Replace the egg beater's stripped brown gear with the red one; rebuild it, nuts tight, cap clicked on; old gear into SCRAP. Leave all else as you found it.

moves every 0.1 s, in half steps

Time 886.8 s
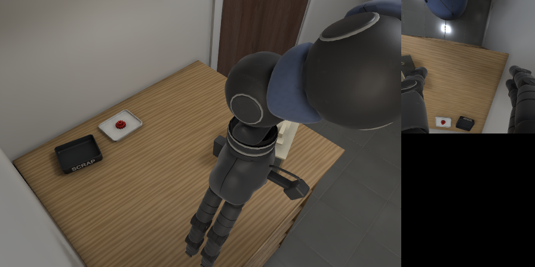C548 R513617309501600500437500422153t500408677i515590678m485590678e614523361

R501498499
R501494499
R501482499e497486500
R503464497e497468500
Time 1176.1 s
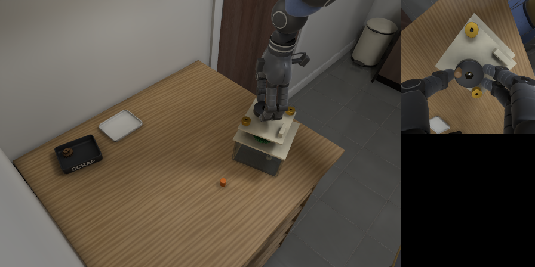C548 R545643404500600500515500401052t500463676i515537678m485537678e644522439

R503498494500510500500
R504500496500506500500
R503500497501498501500
R503498500500490500500
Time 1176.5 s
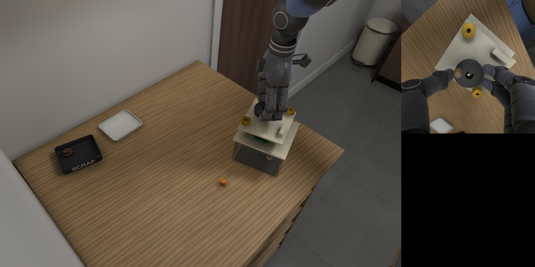C548 R545643403499600500512500401052t500463676i515537678m485537678e645523439

R503498500500490500500
R500500500500498500500
R499500499500508500500
R499498499500512500500
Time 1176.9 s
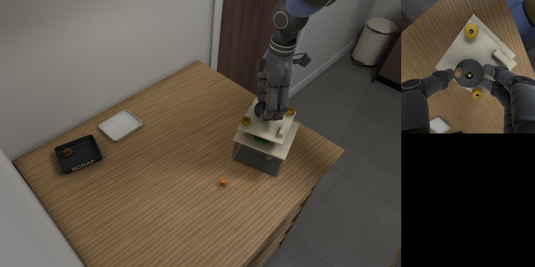C548 R545643404500600500513500401052t500463676i515537678m485537678e645523440

R497496497
R499498496501496501500
R500498494
hold
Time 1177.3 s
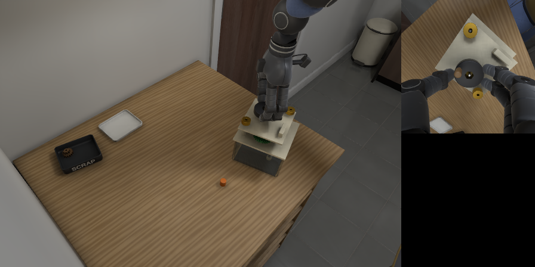C548 R545643404499600500513500401052t500463676i515537678m485537678e645524440

hold
hold
R499498499
R496500501
R496500498501496499500
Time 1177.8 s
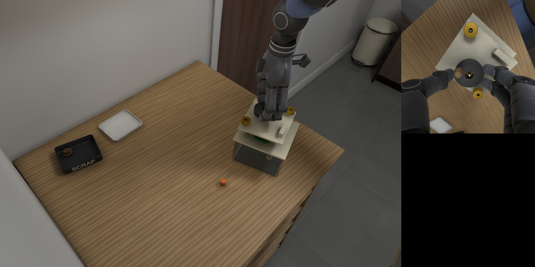C548 R545643404499600500513500401052t500463676i515537678m485537678e644524440

R497500494501492499500
R497500491500498500500
R500498492500508500500
R503496494500510500500
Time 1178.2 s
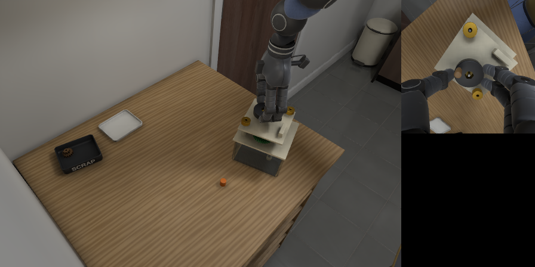C548 R545644403500600500513500401052t500463676i515537678m485537678e643524440

R504498496500506500500
R506500497500498500500
R504500499500490500500
R503500500500490500500
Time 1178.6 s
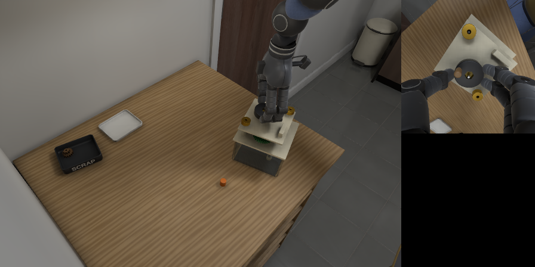C548 R546644403500600500514500401052t500463676i515537678m485537678e644524440

R501500501501498501500
R499498501501508501500
R497498500500512500500
R497500497
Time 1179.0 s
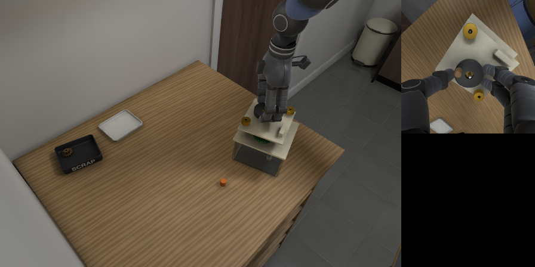C548 R545644404499600500511500401052t500463676i515537678m485537678e644525441

R499500496500496500500
R500500494
R500498494
hold
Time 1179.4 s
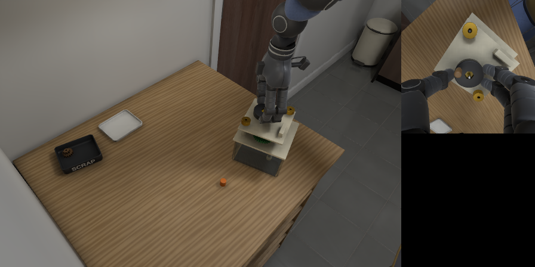C548 R545645404499600500513500401052t500463676i515537678m485537678e644525441

hold
hold
R500500497
R500502497
R500504497
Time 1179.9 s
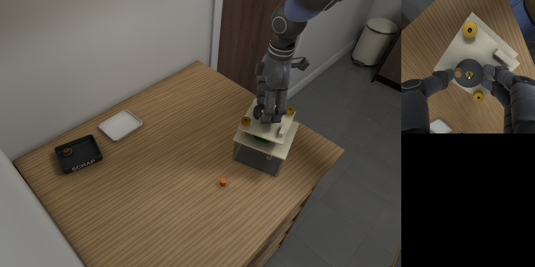C548 R545646404499600500513500401052t500463676i515537678m485537678e644525441

R500504497
hold
hold
R502498496t500507499i500493498
Rt500503499i500497499m500497499
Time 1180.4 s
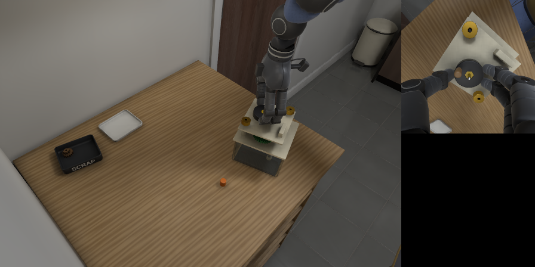C548 R545646404499600500513500401052t500463676i515537678m485537678e643526441

R500498497t500499500i500501500m500501500
Rt500498500i500502500m500502500
Rt500497500i500504500m500504500
Rt500496500i500504500m500504500
Rt500494500i500506500m500506500
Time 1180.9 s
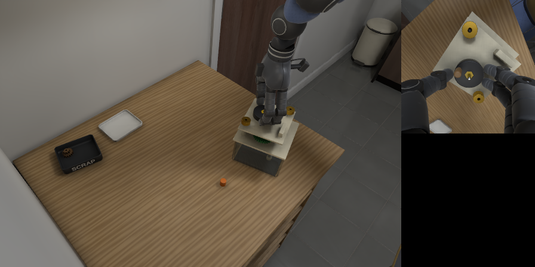C548 R545646404499600500513500401059t500459677i515540678m485540678e643526441

hold
Ri500503500
hold
hold
R500488497
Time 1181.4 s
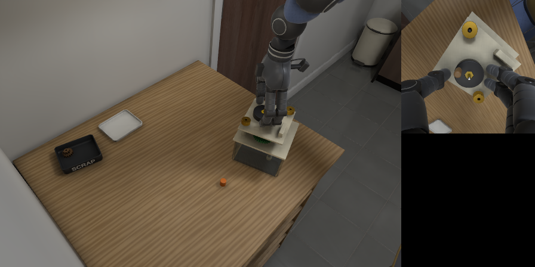C548 R545646404499600500513500401067t500455677i515544678m485544678e643526441

R500474497
R495466489
R485466475
R463472455e460478478
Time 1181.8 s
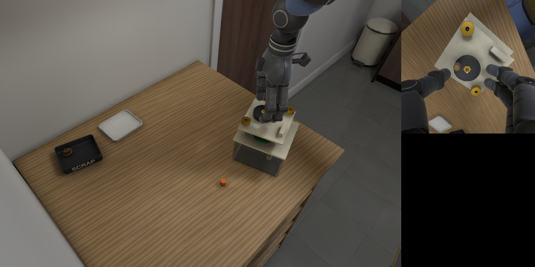C548 R544641402499600500513500401067t500455677i515544678m485544678e643523439

R445482433e433478470
R436498420e417488471
R433510417500498500500e410498472
R439524423e412508476
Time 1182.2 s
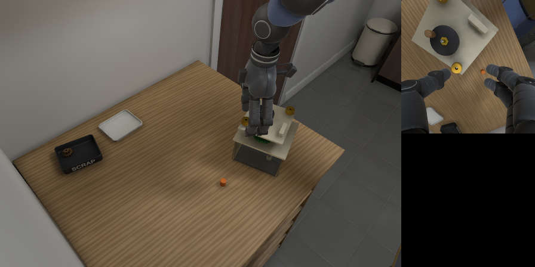C548 R530640386500600501513501401067t500454677i515544678m485544678e625519432

R446538430e417520482
R455554441e421530489
R462568451e427540495
R469584461e431550502
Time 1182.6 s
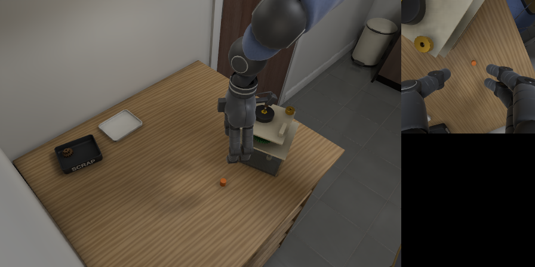C548 R520651373500600501513501401068t500454677i515544678m485544678e606524427

R475596468e435558507
R486596480e446560513
R493592487e457560516
R499570493e471548513
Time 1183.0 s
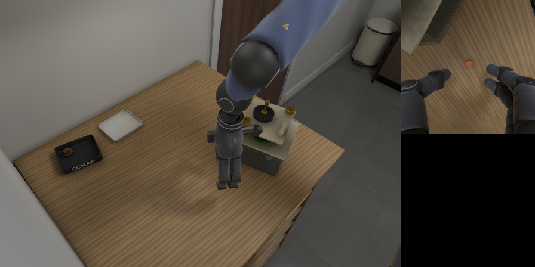C548 R516673369500600500513500401068t500454677i515544678m485544678e593536428

R500542497
R501518499
hold
hold
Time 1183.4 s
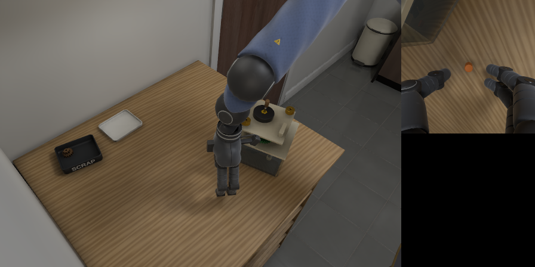C548 R516679369500600500514500401068t500454677i515544678m485544678e591539429

R500504497t500503500i500497500m500497500
R500512497t500511500i500489500m500489500
R500516497t500512500i500488500m500488500
R500518497t500512500i500488500m500488500
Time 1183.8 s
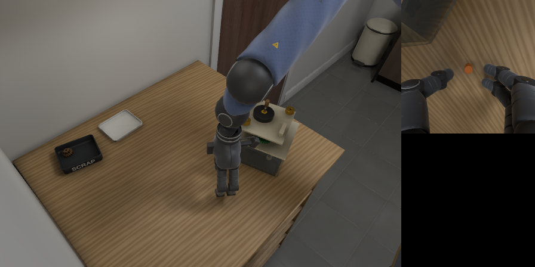C548 R516681369500600500514500401052t500463677i515537678m485537678e590541429

R500516497t500503500i500498500m500498500
R501510499t500510497i500493498m500493498
R501504499t500501500i500499500m500499500
Rt500509498i500493499m500493499
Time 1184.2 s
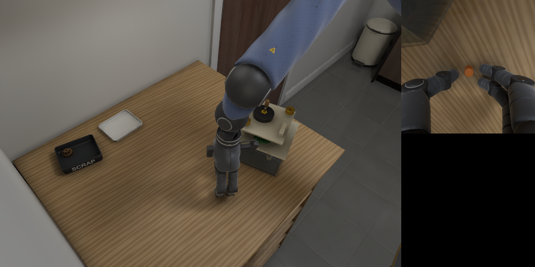C548 R516684369500600500514500401036t500471675i515530677m485530677e589543430

Rt500500501i500499501m500499501
Rt500504500i500497500m500497500
Rt500500502
Rt500503501i500496500m500496500
Rt500504500i500496500m500496500
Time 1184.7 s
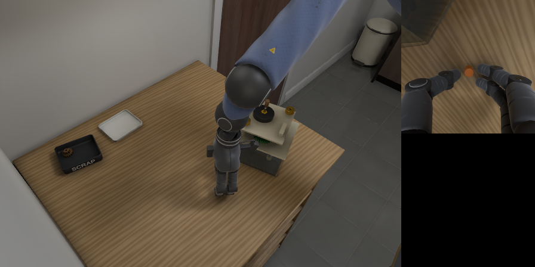C548 R516684369500600500514500401029t500475677i515526678m485526678e589543430

Rt500505500i500496500m500496500
Rt500505500i500496500m500496500
Rt500504500i500496500m500496500
Rt500505500i500496500m500496500
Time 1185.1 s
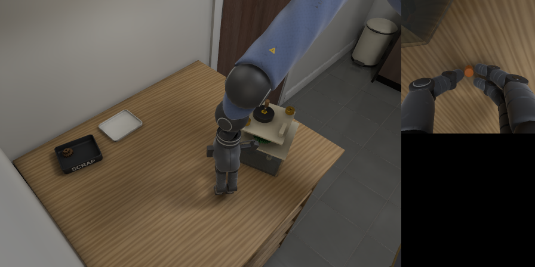C548 R516684369500600500514500401018t500480676i515521678m485521678e589543430

Rt500505500i500496500m500496500
Rt500505500i500496500m500496500
Rt500505500i500496500m500496500
Rt500499500i500501500m500496500
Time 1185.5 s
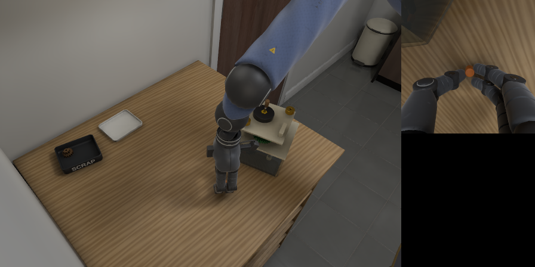C548 R516684369500600500514500401011t500485677i515519678m485517678e589543430

Rt500499500m500496501
Rm500496501
Rm500495500
Rm500494500
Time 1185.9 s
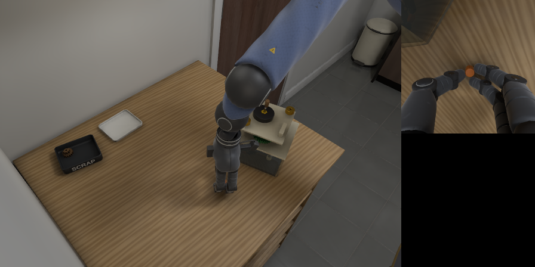C548 R516684369500600500514500401010t500483677i515520678m485512678e589543430

Rt500501499m500497499
Rt500504499i500497500m500498499
Rt500507498i500495499m500497498
Rt500507498
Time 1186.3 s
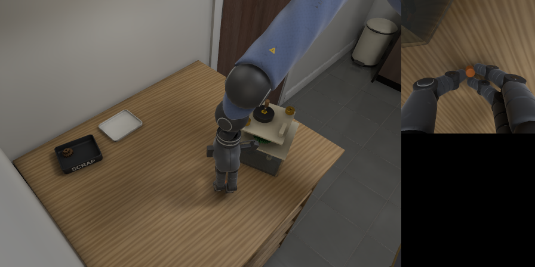C548 R516684369500600500514500401005t500486676i515520678m485508677e589543430

Ri500495498
Ri500494498m500498500
Ri500493498
Rm500499500
R500496497
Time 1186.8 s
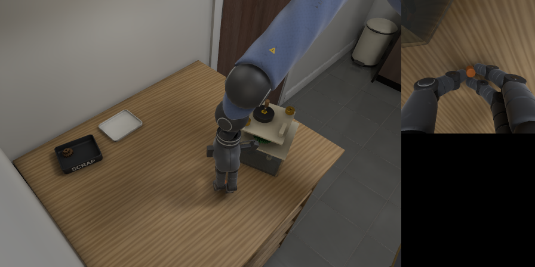C548 R516684369500600500514500401003t500487676i515520678m485506677e589543430

R500488497
R500474497
R503450497500494500500e520470495
R503428500500488500500e530454491
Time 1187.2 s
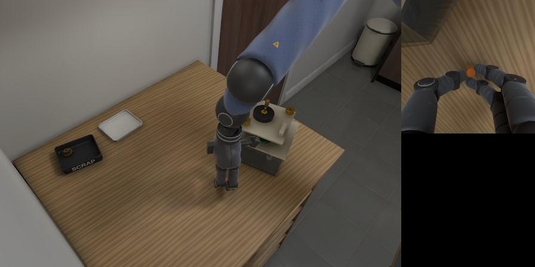C548 R516679369499600500515500401003t500487676i515520678m485506677e591540429

R507408504500484500500e544444491
R511396509500480500500e555440492
R516396517500476500500e562442493
R525400526501474499500e568446496
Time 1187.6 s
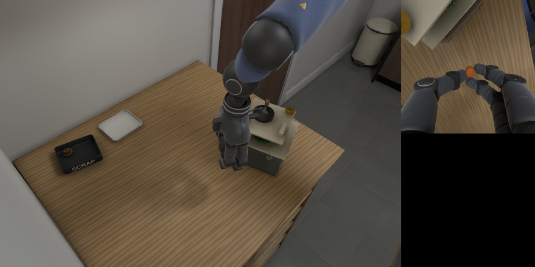C548 R518657372499600500530500405003t500487676i515520678m485506677e603526427

R533410535501474499500e574454502
R538420544501474499500e579462508
R546434555500474497500e583472512
R553448562500476497500e586482515
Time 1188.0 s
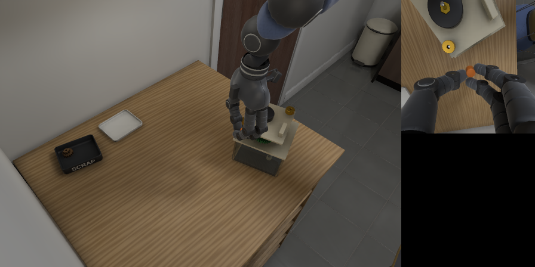C548 R527640382499600500548500413003t500487676i515520678m485506677e622517429

R557464567501478499500e588492524
R563476570501478499500e587498525
R559490565501482499500e577506524
R548500554501486499500e560510520
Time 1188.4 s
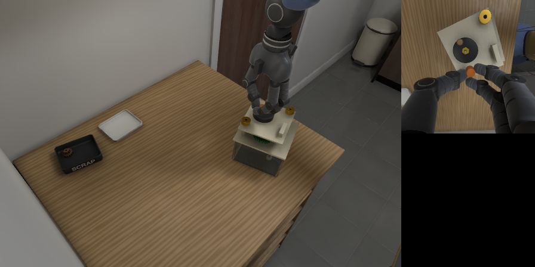C548 R539635395499600499561500420003t500487676i515520678m485506677e641516433

R529510533501492499500
R512514513
hold
R500500497
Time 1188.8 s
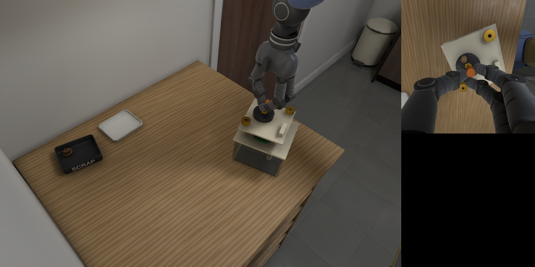C548 R544638402499600499565500424003t500487676i515520678m485506677e645518436

hold
hold
R501498499
R500500500
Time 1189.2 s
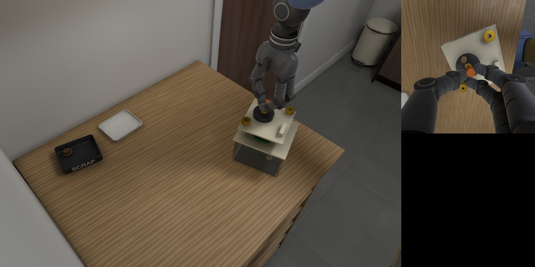C548 R544638402500600500564500424003t500487676i515520678m485506677e645518436

R499502501
R499502499
R500504497
R502504496
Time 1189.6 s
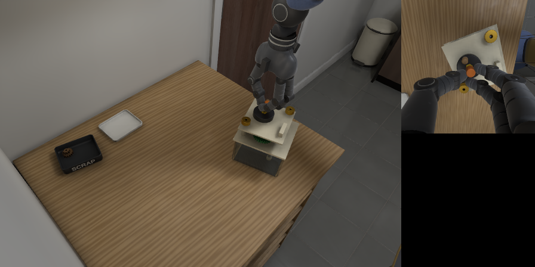C548 R544639403500600500564500423003t500487676i515520678m485506677e645519436

R500504497
R500504497
R500506497
R502504496
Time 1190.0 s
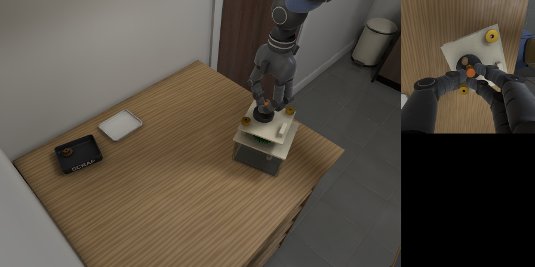C548 R544640403500600500564500423003t500487676i515520678m485506677e644519437

R502502496
R500502497
hold
hold
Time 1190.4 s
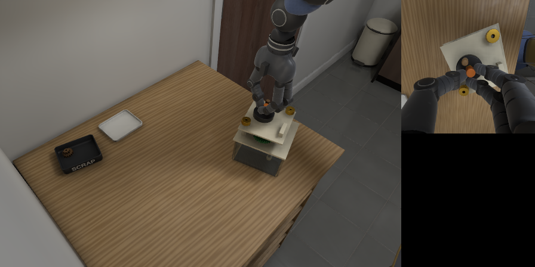C548 R544641403500600500564500423003t500487676i515519678m485506677e644520437

hold
Rt500502500i500496499
Rt500501500i500499500
Rt500499500i500502500m500502500
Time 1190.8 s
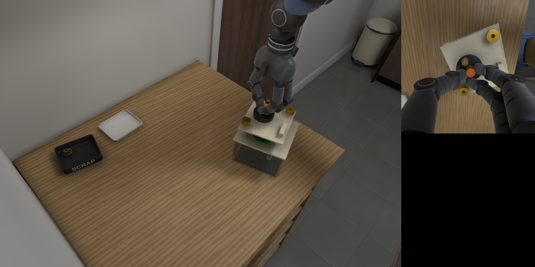C548 R544641403500600500564500423004t500486677i515520679m485506677e644520437

Rt500497499i500503500m500503500
Rt500496499i500504499m500505500
Rt500491500i500507500m500513501
Rt500488500i500509499m500517501
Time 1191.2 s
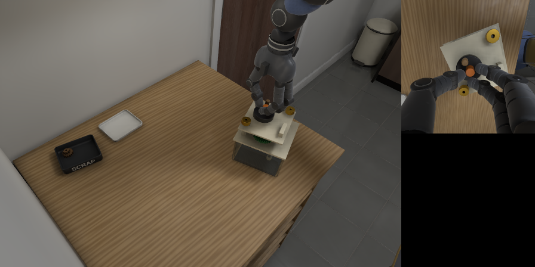C548 R544641403500600500564500423013t500482676i515524678m485511677e644520437

Rt500490501i500505500m500515501
Ri500499500
Ri500497500
hold
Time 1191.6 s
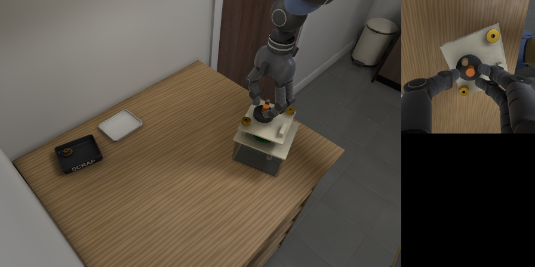C548 R544641403500600500564500423032t500472677i515528678m485525678e644520437

Ri500499500
R502488496m500501500
R502476496
R509470492
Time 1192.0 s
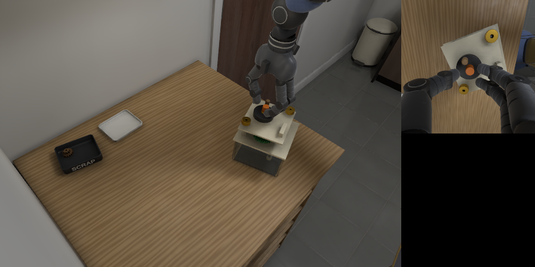C548 R544639403499600500564500424032t500472677i515526678m485526678e645519436

R522474479e524488494
R529484473500498500500
R526496475
R517508484
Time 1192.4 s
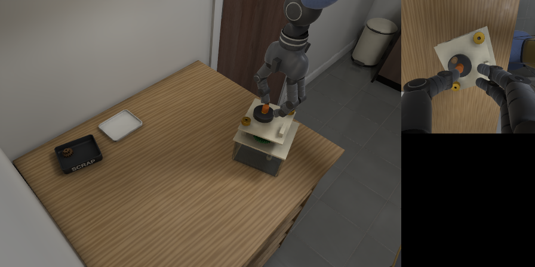C548 R549636399499600500565500424032t500472677i515526678m485527678e649517435

R507514490
R502514496
R500514497
R502520496
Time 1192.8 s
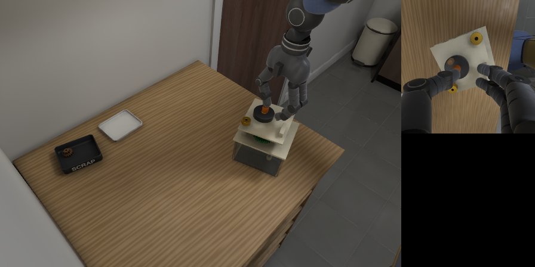C548 R550638398499600500565501424031t500473676i515526678m485527678e649518436

R502524496
R502524496497500497500t500499501
R502522496
Rt500498502
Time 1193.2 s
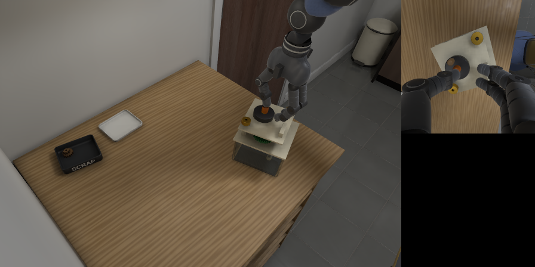C548 R550638398497600502565503424031t500473675i515526678m485527678e649518436

hold
Rt500497503
R503516494t500486503i500510500m500510500
R503506494t500474503i500518500m500518500
R502494496t500465502i500523500m500522500e503500500
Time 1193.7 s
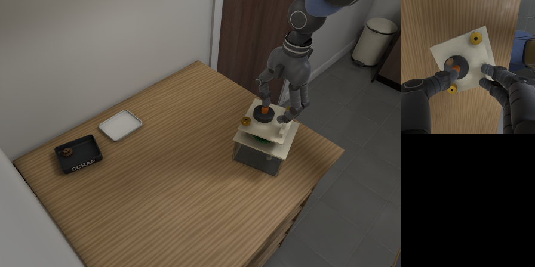C548 R550638398498600501565502424054t500462677i515538678m485538678e649518436

R499478499t500463501e507492496
R504458499t500489499m500509500e519486493
R516442499t500504499e533484491
R535438508t500510500i500501500e554486493
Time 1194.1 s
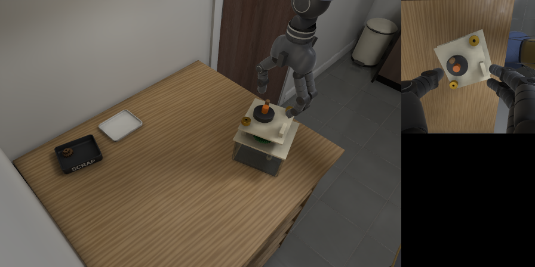C548 R552629399499600500565500424085t500443677i515550678m485550678e653515434

R559444519t500507500e578494498
R580456529e597506504
R594470535e607520509
R598482537t500501500e606530510
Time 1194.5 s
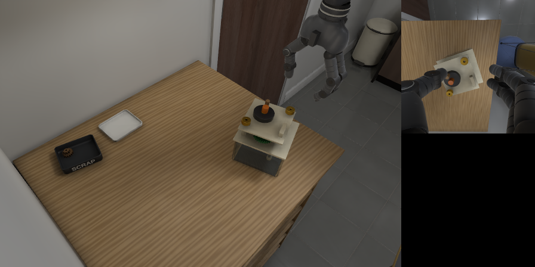C548 R570621406499600499565500424080t500447677i515550678m485550678e674516434

R592492534e597534510
R573498525e576530508
R548498516
R527500508
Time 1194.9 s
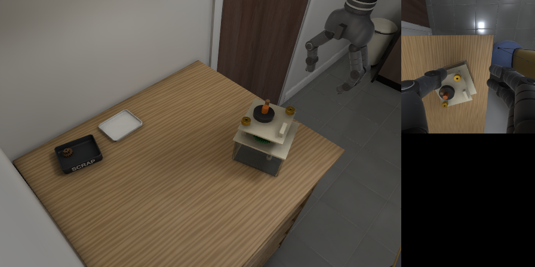C548 R584620411499600499565500424080t500448677i515550678m485550678e691522436

R508500500
hold
hold
hold
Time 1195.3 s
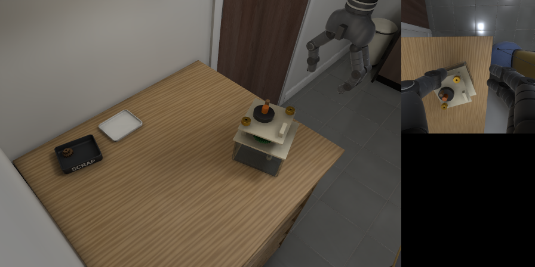C548 R585621412499600499565500424080t500448677i515550678m485550678e692522436

hold
hold
hold
hold
